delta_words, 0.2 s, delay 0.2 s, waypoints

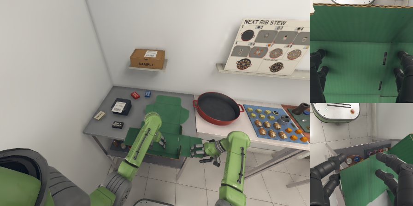R 245 727 271, -52 85 4, -83 -52 20, 53, tips 19 -35 147, 18 34 147, -18 35 147, -18 -36 147. L -10 739 352, 0 100 1, -98 0 18, 126, tips 18 74 147, 18 -74 146, -18 -74 147, -18 74 147. Base. Camera 753, 0 72 69, 100 0 0

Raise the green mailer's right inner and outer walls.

R left 20 up 68 away 8 tipleft 5 open 1t500500500i500501500m500500500r500500500 L left 2 down 13 near 2 tipnear 1 close 9t500495502i500505502m500508502r500493503 B500500500
